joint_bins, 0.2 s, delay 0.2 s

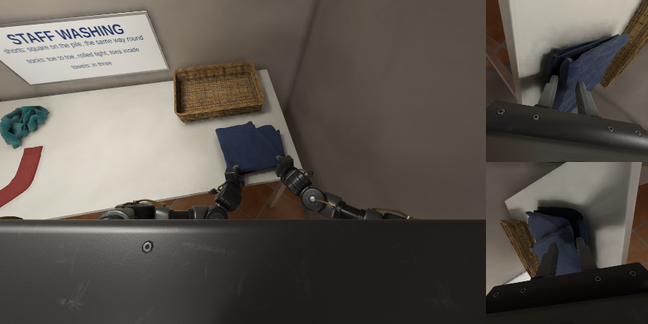R joints 13 28 -64 93 24 -43 128, 503 -167 58, 74 14 -66, -64 -16 -75, 32. L joints 21 12 -92 84 55 -52 -41, 455 27 58, 77 -11 -63, 64 16 75, 32. Torso joints 944. Base. Head 0 63. Camera 114 0 820, 45 0 -89, 0 -100 0

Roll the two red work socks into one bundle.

123 131 127 134 135 129 123 75 125 126 122 130 140 128 122 73 129 128 128 128 128 128
